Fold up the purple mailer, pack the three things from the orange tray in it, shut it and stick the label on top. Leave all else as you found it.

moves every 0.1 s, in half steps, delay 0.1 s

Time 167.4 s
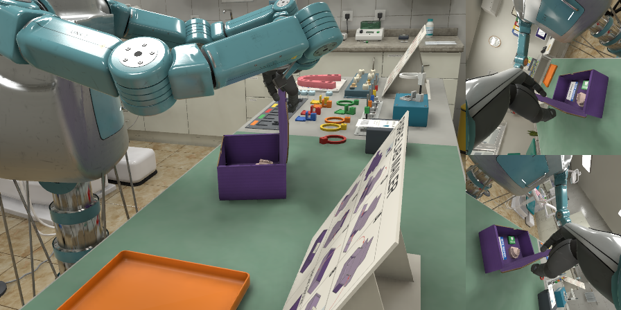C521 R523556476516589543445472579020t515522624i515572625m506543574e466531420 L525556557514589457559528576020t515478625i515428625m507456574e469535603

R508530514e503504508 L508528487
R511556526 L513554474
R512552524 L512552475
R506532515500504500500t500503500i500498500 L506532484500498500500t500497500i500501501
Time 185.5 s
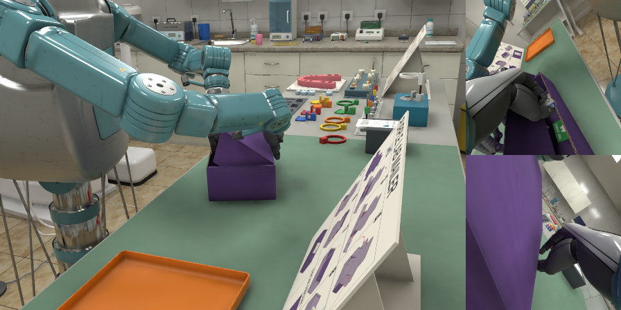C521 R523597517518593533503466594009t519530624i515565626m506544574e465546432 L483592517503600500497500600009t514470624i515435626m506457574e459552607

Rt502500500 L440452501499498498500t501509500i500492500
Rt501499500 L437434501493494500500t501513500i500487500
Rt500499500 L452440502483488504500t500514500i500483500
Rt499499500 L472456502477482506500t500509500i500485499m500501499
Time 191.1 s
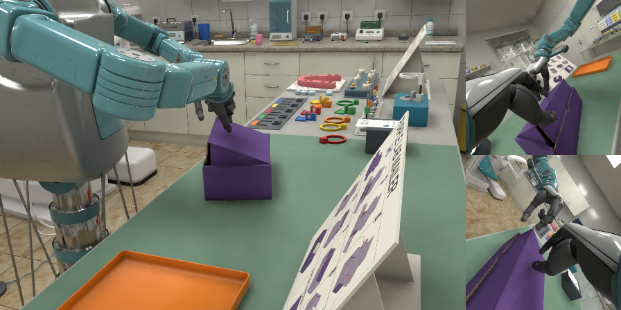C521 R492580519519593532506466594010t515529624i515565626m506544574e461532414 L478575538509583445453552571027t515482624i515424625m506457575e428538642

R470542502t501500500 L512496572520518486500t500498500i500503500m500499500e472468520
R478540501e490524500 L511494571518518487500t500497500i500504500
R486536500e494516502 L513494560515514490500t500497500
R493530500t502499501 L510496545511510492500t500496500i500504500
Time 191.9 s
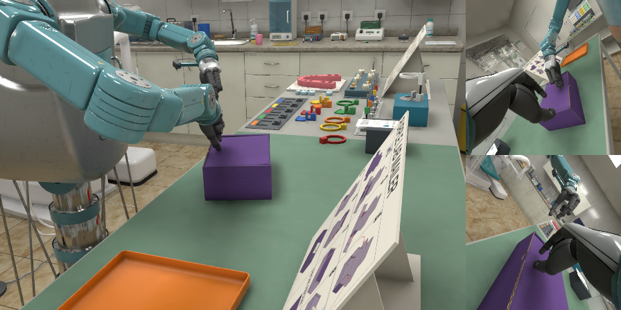C521 R486591520519593532506466594008t514531624i515565626m506544574e458540414 L482574558512591460471542586016t515475624i516433625m506456574e421527647

Rt503496501 L500500500500500500500t500502501i500499501m500500501
Lt500498500i500502500m500499500
R498508501t503495501 L503500500t501493499i501507499m500500498
R500480500 L525498514494488499500t500501500i499499500m500500501
R502444496t504494501 L552496529489476498500m500500501
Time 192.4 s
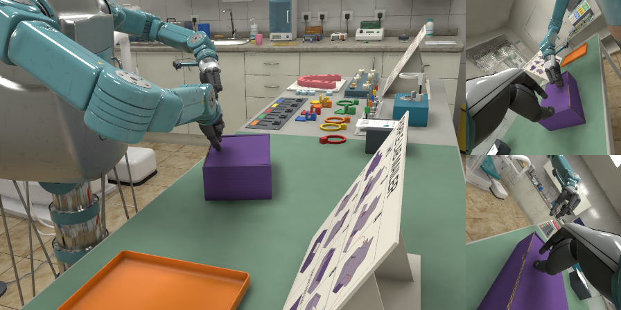C521 R486591519519593532506467594008t515531624i515565626m506544574e458540414 L483574558513590459471543586009t516471623i516437625m506456573e421527647

R506426474500504503500t501498500 L564494535488470496500t499504501i499495501
R506438447496508505500t499501500 L567492536487468495500
R510458427496510508500t498502500 L569492535487468495500
R513472418494510509500t498502500 L570492536486468498500
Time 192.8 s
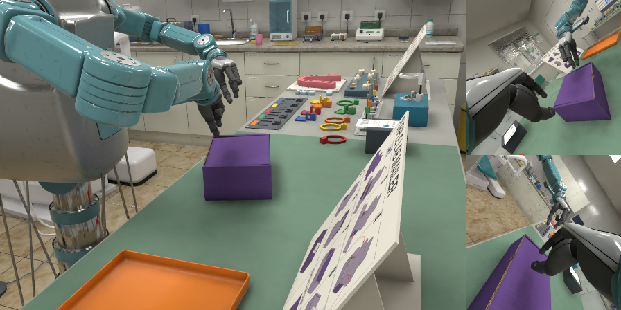C521 R487578512518594530511468594012t517527625i515565626m506544574e457533408 L497572566525586455455551573016t515475624i515432626m506456574e420528647

R512480413494510509500 L568492537486468498500
R512482413494510509500 L567492536487468495500
R510482414494510509500 L567494536487468495500
R510482414494510509500 L570494536487468495500
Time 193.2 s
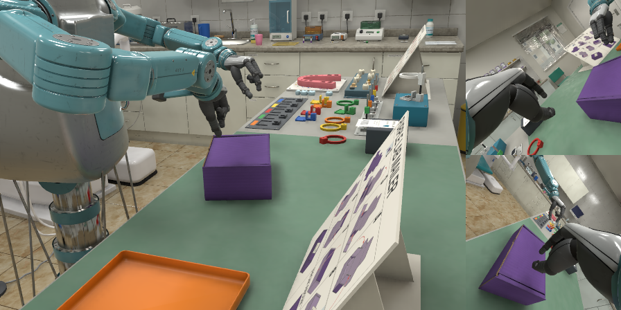C521 R489574493514596525520473594010t515529625i515565626m506544574e448525396 L512570574537580454441559555016t515475624i515432626m506456574e421531646

R512482413494510509500 L569494535487468495500
R515482414494510509500 L569492535487468495500
R513482415494510509500e458476476 L567492536488468496500
R512482416494510509500 L566492534488468496500
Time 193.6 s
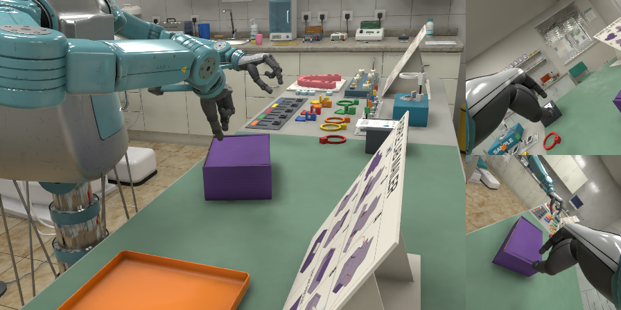C521 R491570474509598520529478593010t515529625i515565626m506544574e437521389 L528569581550574456432566533016t515475624i515432626m506456574e425536644

R510486427493508507500 L557494528488474496500
R508490445495506506500 L542496522490480497500
R505494469 L524498513496488498500
hold
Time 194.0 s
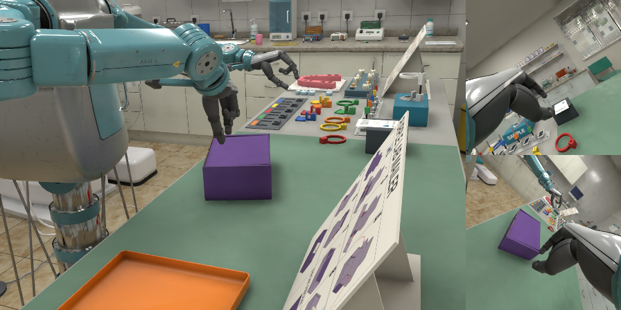C521 R493567460505599516535483592010t515529625i515565626m506544574e430517385 L539567587559570460429569516016t515475624i515432626m506456574e430537641

hold
R500500500 L500500500
hold
B505505494
B516514483
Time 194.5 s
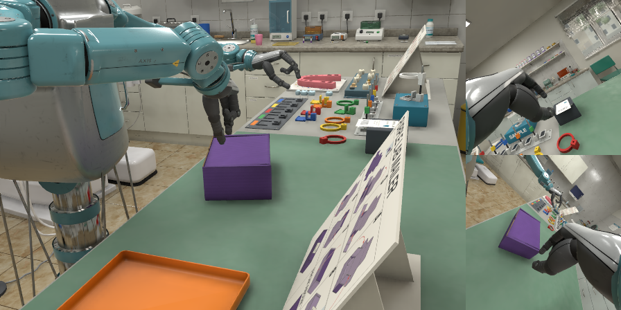C521 R493567459505599516535483592010t515529625i515565626m506544574e429517385 L539567587560570460429569516016t515475624i515432626m506456574e430537641

B528523471
B534527465
B533527466
B525521474
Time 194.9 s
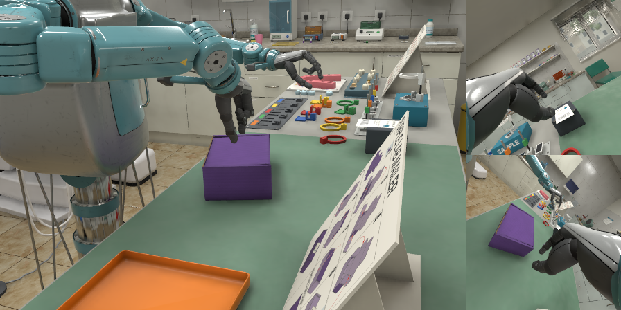C521 R501567460507599515543483589010t515529625i515565626m506544574e429517390 L558568584556570455431569522016t515475624i515432626m506456574e451537646

B513511487
hold
hold
hold
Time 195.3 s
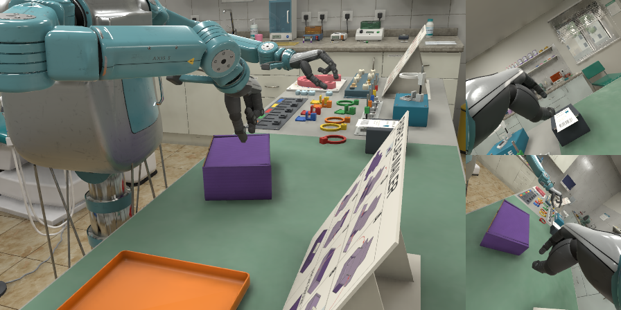C521 R504567461507599515546483587010t515529625i515565626m506544574e431517395 L566567582554570453432569524016t515475624i515432626m506456574e465537649

hold
hold
hold
hold
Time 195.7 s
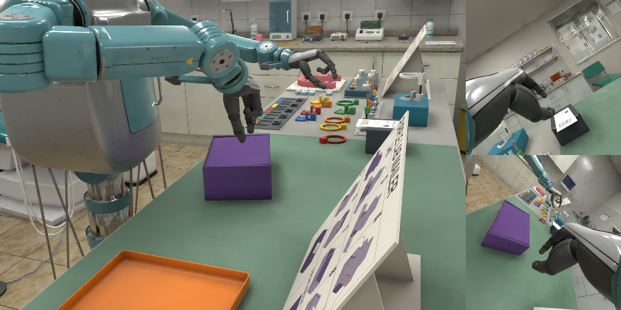C521 R504567460507599515546483587010t515529625i515565626m506544574e430517394 L565567581554570453432569524016t515475624i515432626m506456574e464537648

hold
L517522493
L532546487
L539556482
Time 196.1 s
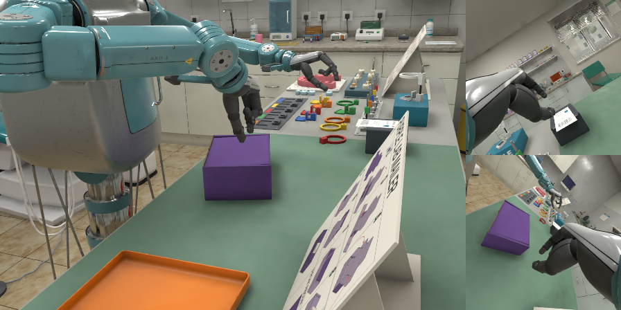C521 R503567460507599515546483587010t515529625i515565626m506544574e430517394 L567570580554570453432569525016t515475624i515432626m506456574e465539647

L538554485
L529544489
L519534492
L511518495
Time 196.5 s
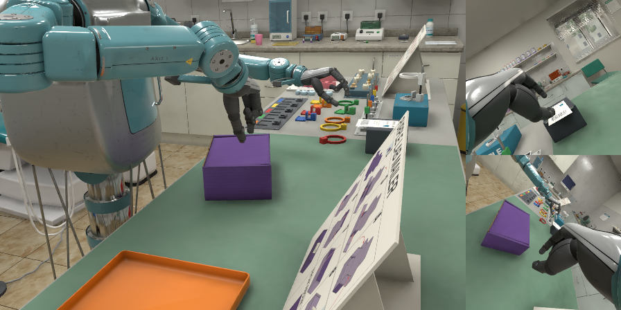C521 R504567460507599515546483587010t515529625i515565626m506544574e430517394 L574581578554570453432569524016t515475624i515432626m506456574e468553636

hold
L500500500499500498500
hold
hold
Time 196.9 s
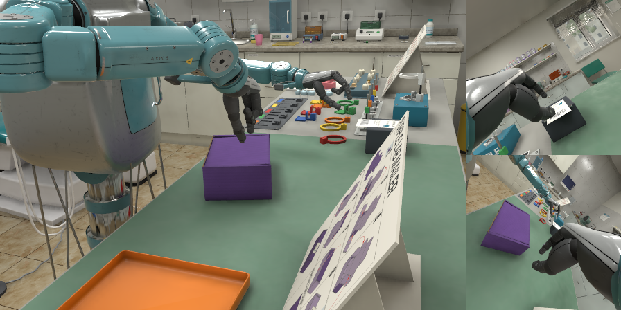C521 R504567460507599515546483587010t515529625i515565626m506544574e430517394 L575582577554569452432570524016t515475624i515432626m506456574e468556633

L509534499
L517568496500502500500
L525574490
L537552486
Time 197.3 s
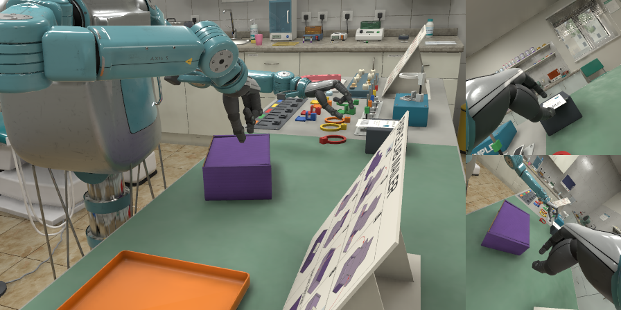C521 R504567460507599515546483587010t515529625i515565626m506544574e430517394 L578591576554569452433570525016t515475624i515432626m506456574e468563626

L543528484
L538514485
L529504489
L521500492t500496500i500504500
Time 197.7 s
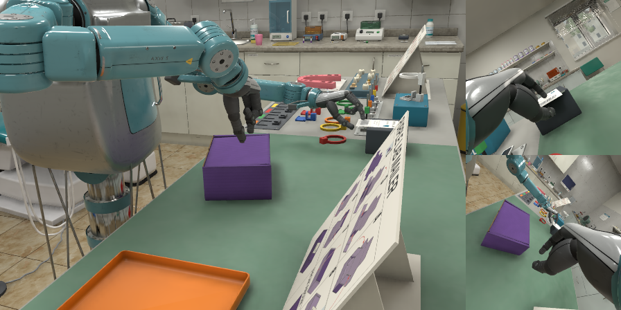C521 R504567460507599515546483587010t515529625i515565626m506544574e430517394 L586597573554569452433570525016t515475624i515432626m506456574e475566612

L513500498t500494500i500506500
Li500506500
Lt500495500i500506500
L499498498t500495500i501506500
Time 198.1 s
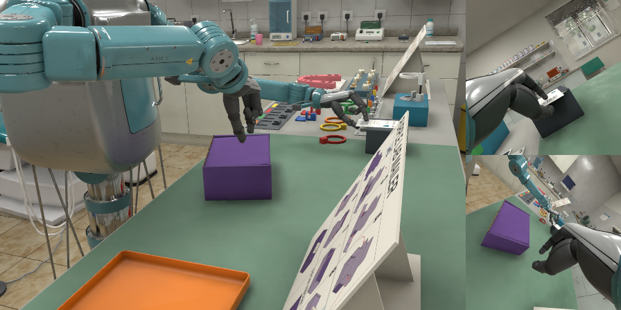C521 R504567460507599515546483587010t515529625i515565626m506544574e430517394 L588597573554569452433570525008t515469624i515437626m506456574e479564608

Li501506500
Lt500495500i501507500
Lt500495500i501506500
Lt500499500i500503499
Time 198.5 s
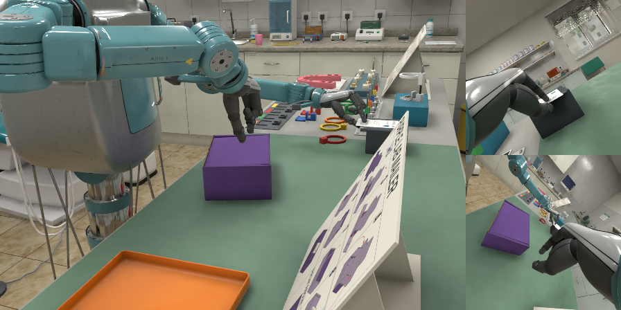C521 R504567460507599515546483587010t515529625i515565626m506544574e430517394 L588597572554569452433570525000t515465625i516444627m506456574e478564609

L500502500t501495498i501507497m500500499
Lt501490496i502512495m500500497
Lt501485495i502512495
Li502511495m500500497
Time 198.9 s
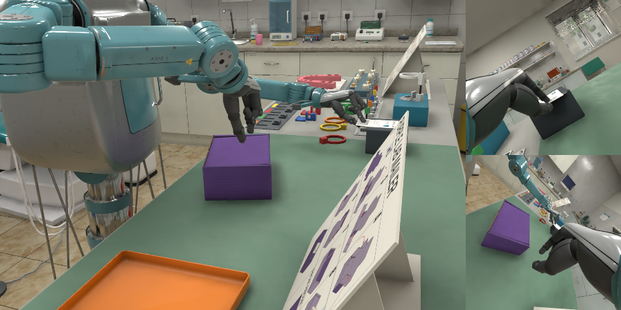C521 R504567460507599515546483587010t515529625i515565626m506544574e430517394 L588596572554569452433570525000t515464624i517448626m506456572e478564609

Li502510495m500500497
Lt501488496i502511495m500500497
Lm500500497
Lt501492497m500500497
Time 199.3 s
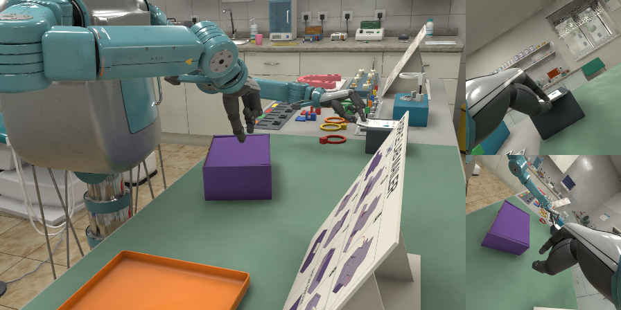C521 R503567460507599515546483587010t515529625i515565626m506544574e430517394 L588596572554569452433570524000t516460623i516445626m506456569e478564609

L500504500
L500496500m500500497e500494514
L500486500
L500472500i503514494m500500497
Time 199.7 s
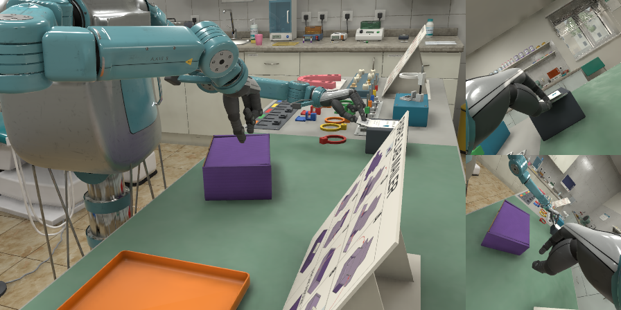C521 R504567460507599515546483587010t515529625i515565626m506544574e430517394 L588595572554569452433570525000t515460623i516446626m506456565e478564610

L500458500
L502448499
L506442498t501491497i501509496m500499499
L504436499
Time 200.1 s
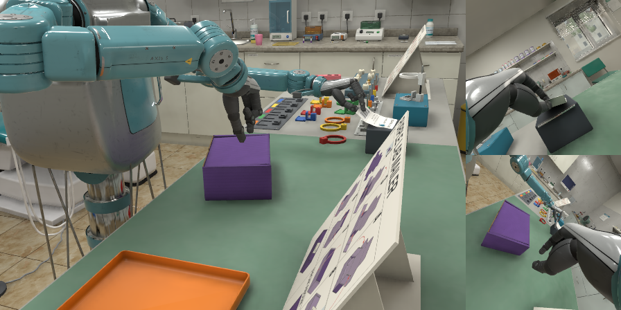C521 R503566460507599515546483587010t515529625i515565626m506544574e430517394 L589586572554569452433570525000t516460623i518450624m506456563e478561616

L500430500
L496424501
L492426503
L492454503
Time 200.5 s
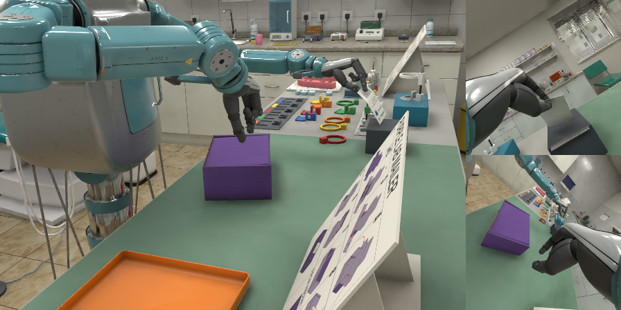C521 R503567460507599515546483587010t515529625i515565626m506544574e430517394 L589571572554569452433570525000t516460623i518450624m506455563e480551626

hold
hold
L500500500
hold
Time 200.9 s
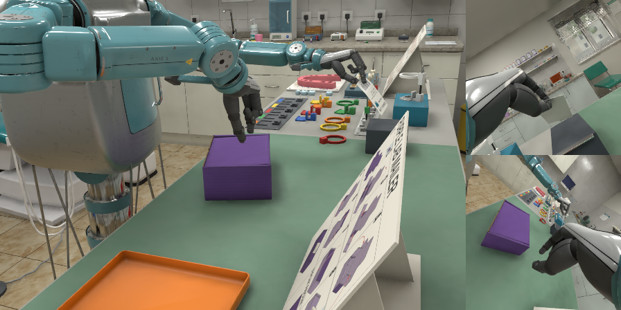C521 R504567460507599515546483587010t515529625i515565626m506544574e430517394 L588567573554569452433570525000t516460623i518450624m506455563e481546630

hold
hold
hold
L498500501t502491497
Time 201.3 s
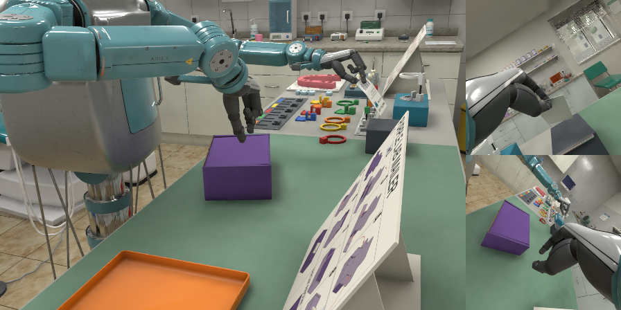C521 R504567460507599515546483587010t515529625i515565626m506544574e430517394 L588567573554569452433570525000t516460623i518450624m506455563e481546630

hold
hold
hold
L476496466500506500500
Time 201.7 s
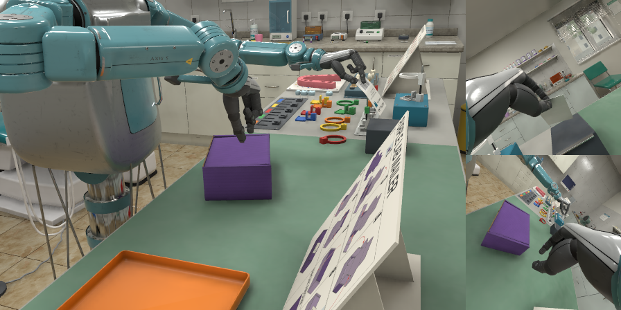C521 R504567460507599515546483587010t515529625i515565626m506544574e430517394 L587567573554569452433570525000t516460623i518449624m506455563e480546630

L450494433499512498500
L437494422499516498500
L437496422499516498500e508464511
L439496421499516498500e511470505
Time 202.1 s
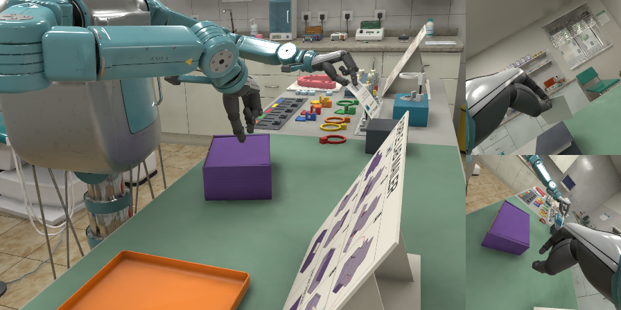C521 R503567460507599515546483587010t515529625i515565626m506544574e430517394 L577566560550568447436571530000t516460623i518449624m506455563e481540634

L438494419499518498500e513476498
L439494421500518500500t503491497i500509497e514478495
L439494421500516500500
L439494421499516498500
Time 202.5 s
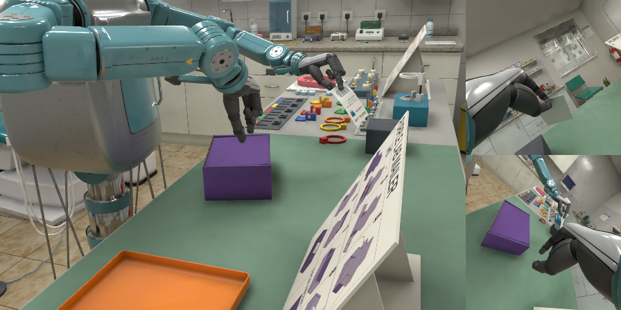C521 R504567460507599515546483587010t515529625i515565626m506544574e430517394 L564565542544568441441571537000t516460623i517449625m506455563e484534634

L439494421497516500500
L439494421497518500500
L439494421499518498500
L439494421499516498500
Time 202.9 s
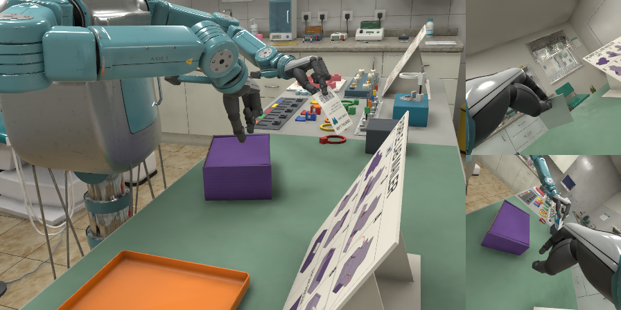C521 R504567460507599515546483587010t515529625i515565626m506544574e430517394 L551564525537566435446572543000t516460623i517449625m506455563e488532629

L439494421499516498500
L439494421499516498500
L439494421499516498500
L439494421499516498500
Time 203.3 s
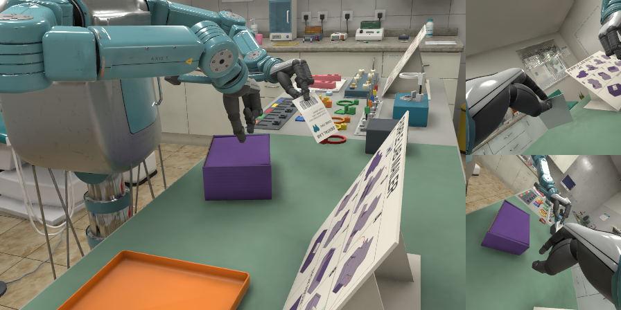C521 R504567460507599515546483587010t515529625i515565626m506544574e430517394 L537562508531565431452573548000t516460623i517449625m506455563e493531621

L441494424499516498500
L453496437499512498500
L466498455500508500500
L481498477500506500500
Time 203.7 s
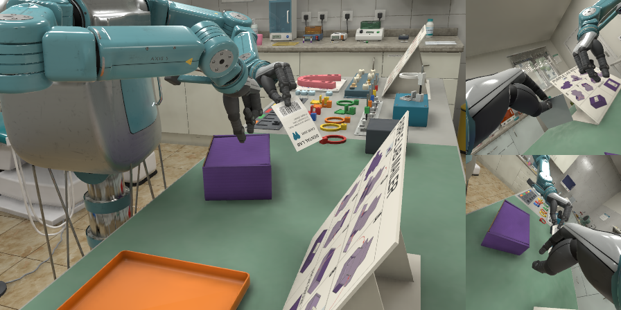C521 R504567460507599515546483587010t515529625i515565626m506544574e430517394 L526562493524565428458574552000t516460623i517449625m506455563e498531611

hold
hold
hold
hold
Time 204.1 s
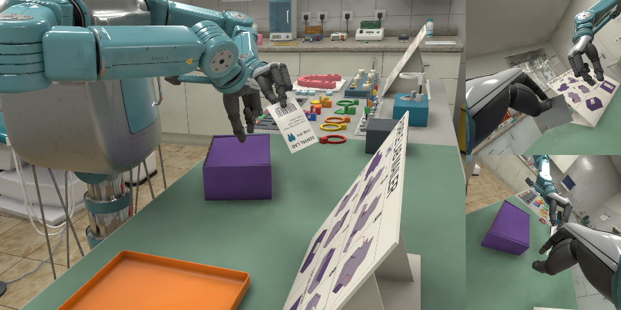C521 R504567460507599515546483587010t515529625i515565626m506544574e430517394 L524561491523565427459574553000t516460623i517449625m506455563e499530609

hold
L503500500
hold
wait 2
B499498503
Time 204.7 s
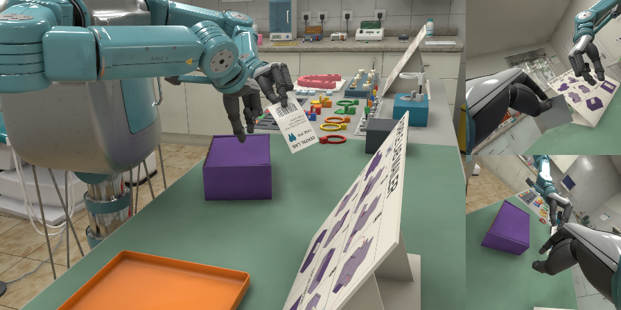C521 R504567460507599515546483587010t515529625i515565626m506544574e430517394 L524561491523565427459574553000t516460623i517449625m506455563e499531609

B496494510
L499500498 B492489521
B488483532
B484477542
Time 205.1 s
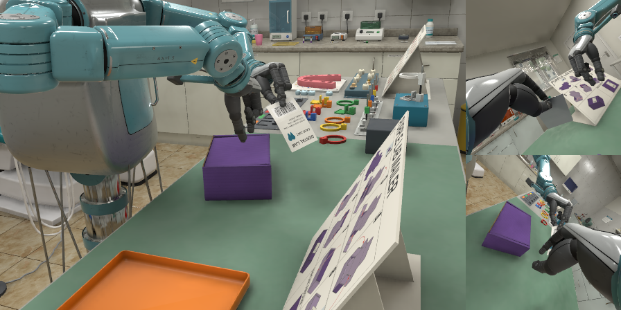C521 R504567462507599515542483589010t515529625i515565626m506544574e433517393 L523561493526565428457574551000t516460623i517449625m506455563e494531609

B481471551
B479467559
B478464566
B476461571
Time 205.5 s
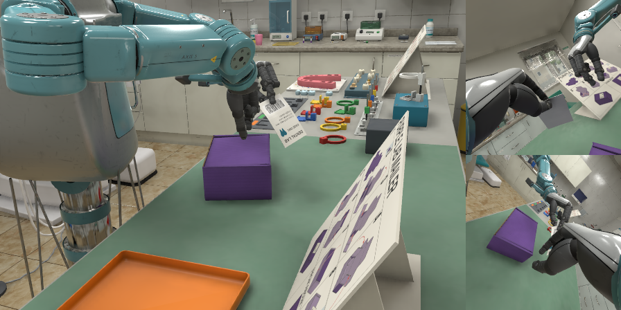C521 R503567466504599516527483595010t515529625i515565626m506544574e444517387 L517561500538565434449574543000t516460623i517449625m506455563e471531610

B475458574
B474457576
B474458576
B474459575
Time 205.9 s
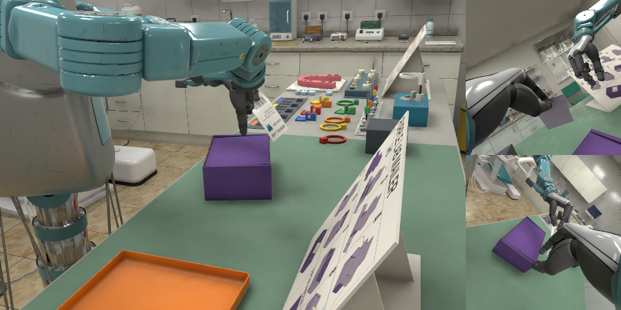C521 R502567473500599517504483598010t515529625i515565626m506544574e463517382 L508561509552565444440574530000t516460623i517449625m506455563e438531605

B476461571
B477463566
B479466560
B481471553
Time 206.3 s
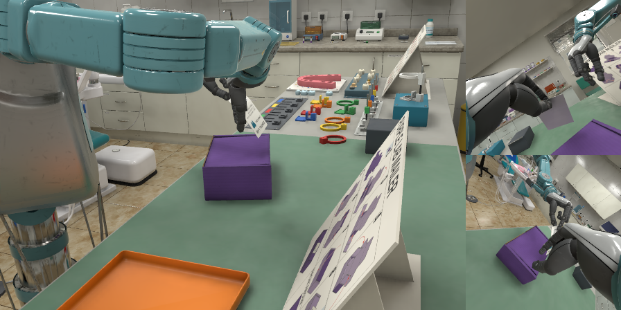C521 R500567478496599516483483597010t515529625i515565626m506544574e481517381 L498561515563565457435574517000t516460623i517449625m506455563e408531594

B484476545
B488481535
B492487524
B495493513
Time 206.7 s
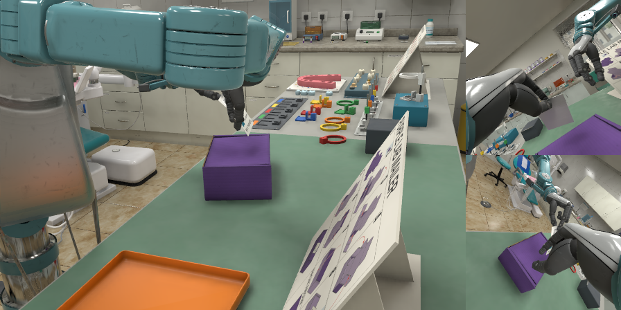C521 R498567481494599516470483594010t515529625i515565626m506544574e493517383 L491561517568565465434574508000t516460623i517449625m506455563e390531583

hold
hold
hold
hold
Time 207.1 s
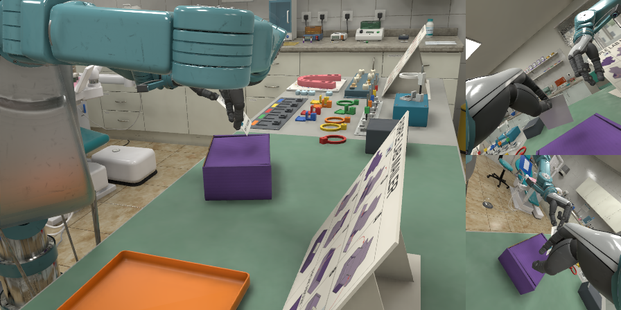C521 R498567482494599516469483594010t515529625i515565626m506544574e495517383 L490561518568565466433574507000t516460623i517449625m506455563e387531581

hold
hold
hold
R525504529504496502500t500502500i500498500 L508500497500500497500
R549508559508492504500t500506499i500494499m500500499 L513500494499502496500
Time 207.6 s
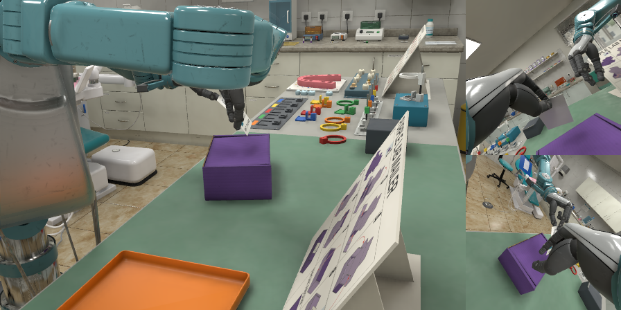C521 R498567482494599516469483594010t515529625i515565626m506544574e495517383 L490561518568565466433574507000t516460623i517449625m506455563e387531581

R558512572510488503500t500503500i500497500m499500500 L515504494498502494500
R559510573511490502500t500504499i500496499m500500499 L511508495498502494500
R557508570510490503500t500509497i501492497m500500498 L508510497500502493500
R559508569510490503500t499500500i500500501m500500501e518520591 L506512498500500493500
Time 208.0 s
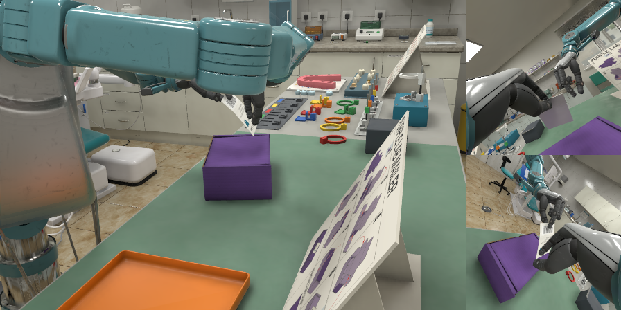C521 R509568496490597522463476590004t515533624i516560625m506544574e501522398 L493562517570562465437577508000t516460623i517449625m506455563e388535579

R560510570510490503500t500498501i500503501m500500501e511516595 L504516499498500494500
R559510569511490502500i499504501 L503518500498500494500
R546508555508492501500 L503516500499500496500
R533506540506496501500t500499500 L502510499499500496500
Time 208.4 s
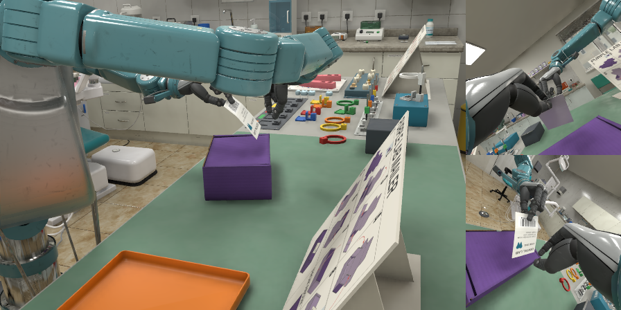C521 R521570511485595528456468584003t515534624i516560625m506544574e503527420 L494565516573558464440580507000t516460623i517449625m506455563e387542576

R519502521
hold
hold
hold
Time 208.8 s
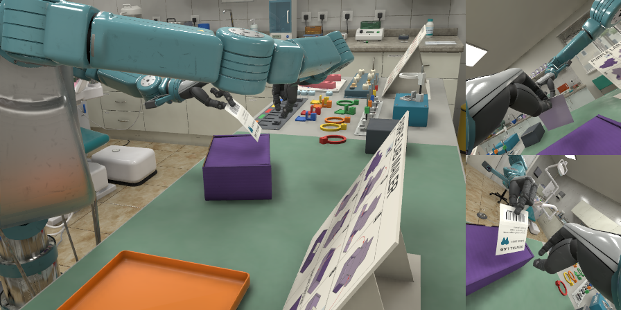C521 R525571516483594530455466582004t515533624i516560625m506544574e503528430 L495566516574557464442581507000t516460623i517449625m506455563e386545575

R489510491 L500508490490490497500
R477520485 L502518482480482492500
R469524488 L498524484476482490500
R469522498 L497524492479484491500
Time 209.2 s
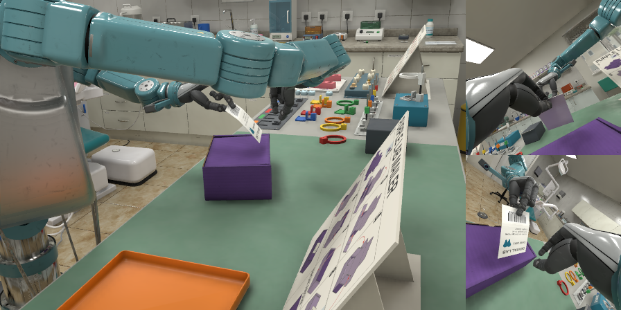C521 R523573515484594530455466583004t515533624i516560625m506544574e503529426 L495568514578552465444583498000t516460623i517449625m506455563e386550572

R480514502 L497516500487490495500
hold
hold
L500502500
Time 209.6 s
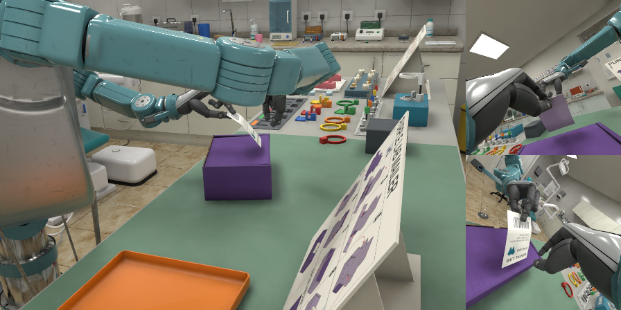C521 R519576515484594530455466583004t515533624i516560625m506544574e502531423 L494571514583545466448584485000t516460623i517449625m506455563e385557568

hold
R497500500 L500502500
R491504501 L500512500
R484510502 L500524500
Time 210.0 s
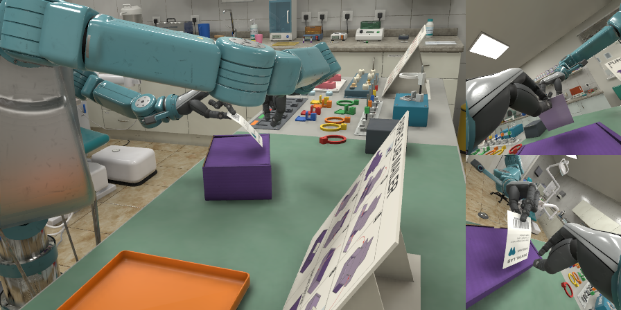C521 R519576514484594530455466583004t515533624i516560625m506544574e502531423 L495571514583545466448584485000t516460623i517449625m506455563e385557568

R478516501 L498534501i502510496
R473518500 L496536501
R468524500e498506487 L488540501
R467532501e497508490 L481542501
